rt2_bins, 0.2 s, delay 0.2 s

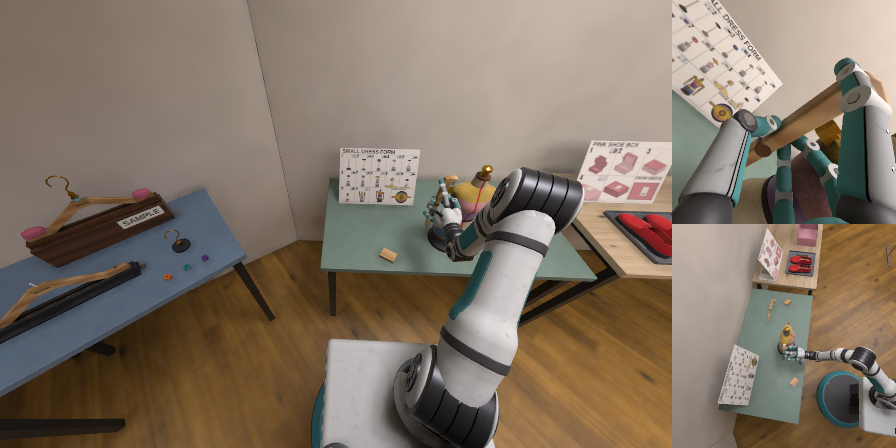R 719 -204 271, 100 3 3, 3 -100 -3, 16, tips 0 -19 146, 89 -29 145, 8 12 146, -8 11 145, -89 -29 145. Base. Camera 21 189 897, 65 3 -76, 5 -100 0

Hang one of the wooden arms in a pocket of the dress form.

0 128 128 125 128 128 128 225 128 128 128 128 128 128 128 128 128 128 128 128 128 128 128 128 128 128
